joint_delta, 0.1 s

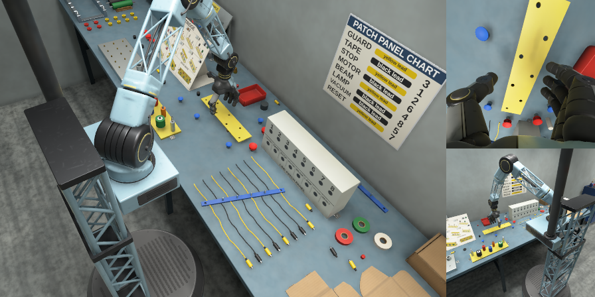R joints -37 49 -13 103 21 30 -1, 650 298 93, 0 1 -100, 98 19 0, 95, tips 0 -60 176, 30 58 178, 0 58 178, -30 58 178. Torso joints 673. Base. Camera -128 -698 1228, 41 51 -76, 82 -57 6

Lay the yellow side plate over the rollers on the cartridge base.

R500511479490532506566501t500500500i500500500m500501500r500500500 B500500500
